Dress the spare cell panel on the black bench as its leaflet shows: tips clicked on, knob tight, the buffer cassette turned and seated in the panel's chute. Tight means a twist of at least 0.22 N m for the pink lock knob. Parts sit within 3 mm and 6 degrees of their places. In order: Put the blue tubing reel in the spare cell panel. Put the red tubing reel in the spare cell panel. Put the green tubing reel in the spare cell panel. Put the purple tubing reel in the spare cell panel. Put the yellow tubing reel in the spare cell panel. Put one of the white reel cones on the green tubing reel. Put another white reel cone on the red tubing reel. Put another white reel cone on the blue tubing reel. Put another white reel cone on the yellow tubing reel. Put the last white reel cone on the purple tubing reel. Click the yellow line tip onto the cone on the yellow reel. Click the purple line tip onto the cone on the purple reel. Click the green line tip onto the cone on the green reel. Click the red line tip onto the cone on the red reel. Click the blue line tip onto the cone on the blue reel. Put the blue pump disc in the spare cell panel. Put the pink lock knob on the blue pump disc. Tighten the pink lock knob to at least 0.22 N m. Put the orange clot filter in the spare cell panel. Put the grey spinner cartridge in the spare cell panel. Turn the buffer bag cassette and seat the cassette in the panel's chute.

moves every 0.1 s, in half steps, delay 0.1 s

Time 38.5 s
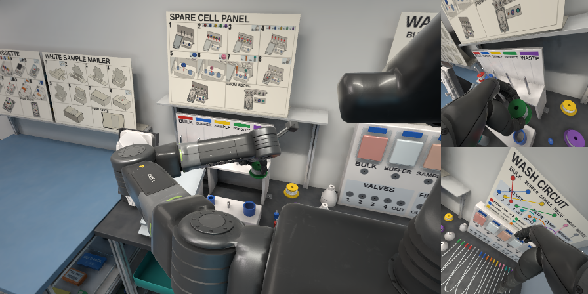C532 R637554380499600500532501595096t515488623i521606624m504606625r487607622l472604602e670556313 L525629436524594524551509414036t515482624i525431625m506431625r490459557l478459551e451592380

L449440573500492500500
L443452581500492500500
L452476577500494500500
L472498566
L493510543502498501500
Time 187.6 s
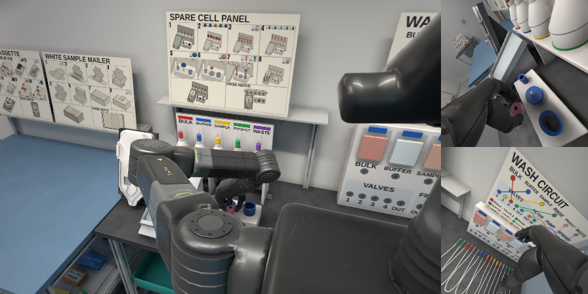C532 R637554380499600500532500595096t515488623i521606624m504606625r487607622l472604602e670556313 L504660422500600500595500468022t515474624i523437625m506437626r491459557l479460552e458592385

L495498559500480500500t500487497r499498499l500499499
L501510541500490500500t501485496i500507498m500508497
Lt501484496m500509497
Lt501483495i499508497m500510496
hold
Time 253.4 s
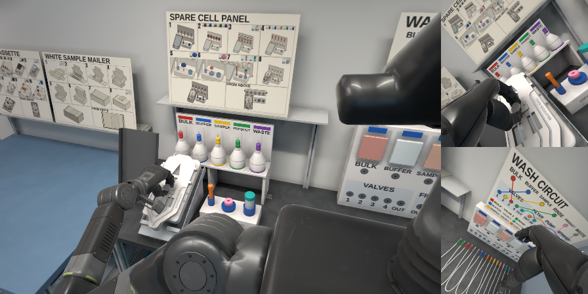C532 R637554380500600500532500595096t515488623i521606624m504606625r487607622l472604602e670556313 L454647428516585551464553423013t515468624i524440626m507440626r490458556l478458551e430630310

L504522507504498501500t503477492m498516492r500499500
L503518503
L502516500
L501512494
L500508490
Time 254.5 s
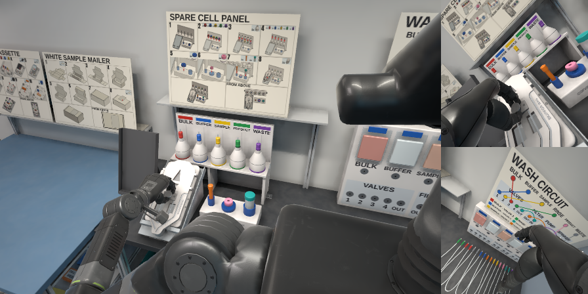C532 R637554380500600500532500595096t515488623i521606624m504606625r487607622l472604602e670556313 L454655429515583553465555424012t515468624i524441625m505440626r490457556l478458551e433633309

L501492498t500501500m500499500
L501486494t500502500i499498500m500498500
L498474490t500502500i499498500m500498500
L489450488t500505500i499494500m500493499r500501501l500501501
L480430486t501511500i500488499m500488499r500500503
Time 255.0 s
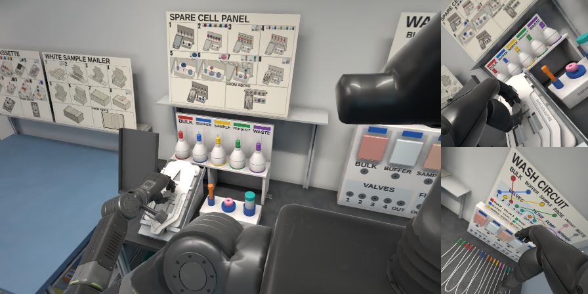C532 R637554380500600500532500595096t515488623i521606624m504606625r487607622l472604602e670556313 L454653428515583553465555424020t514472624i524437626m505437627r490457556l478458551e433632308

L468420477t501515500i500484499m501485499r500501504l500501504
L460420462t501514500i501485499m501486499r500503505l500501504
L457424448t500508500i500491500r500502506l501501506
L458432442r500500504
L465442446m500499500r500499503l501501504
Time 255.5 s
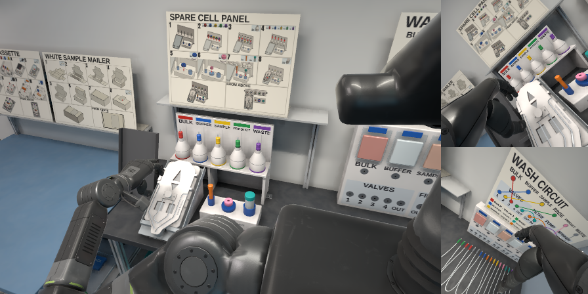C532 R637554380499600500532500595096t515488623i521606624m504606625r487607622l472604602e670556313 L445634421515583553465555424054t515488624i524419625m506419625r490460562l478460555e429626303

L474456457r500500502l500500502
L486474475
hold
hold
hold
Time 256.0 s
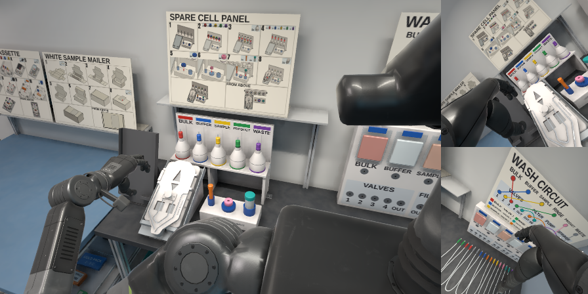C532 R637553379500600500532500595096t515488623i521606624m504606625r487607622l472604602e670556313 L439625411515583553465555424056t515489624i523418625m506417625r490460566l478461559e429625297

hold
hold
L503498503
hold
hold
hold
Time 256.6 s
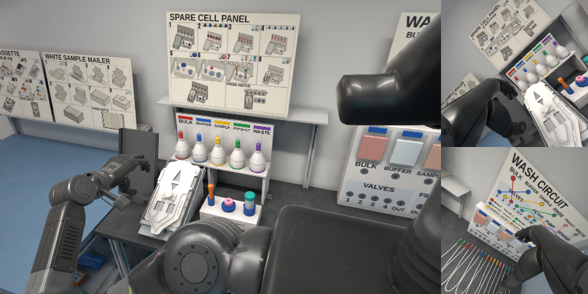C532 R637553380500600500532500595096t515488623i521606624m504606625r487607622l472604602e670556313 L439625412515583553465555424056t515489624i523418625m506417625r490460566l478461559e429625297

hold
hold
hold
hold
hold
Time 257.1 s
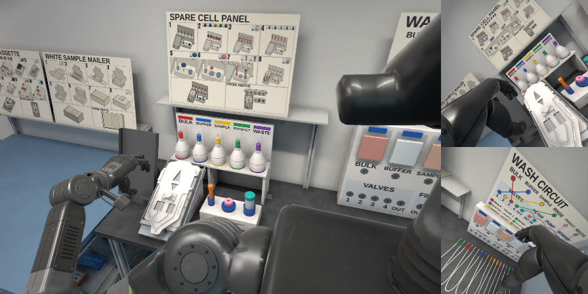C532 R637554380500600500532500595096t515488623i521606624m504606625r487607622l472604602e670556313 L439625412515583553465555424056t515489624i523418625m506417625r490460566l478461559e429625297

hold
hold
hold
hold
hold
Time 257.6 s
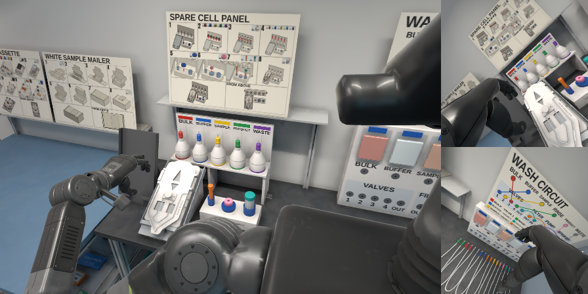C532 R637554380500600500532500595096t515488623i521606624m504606625r487607622l472604602e670556313 L439625412515583553465555424056t515489624i523418625m506417625r490460566l478461559e429625297

done
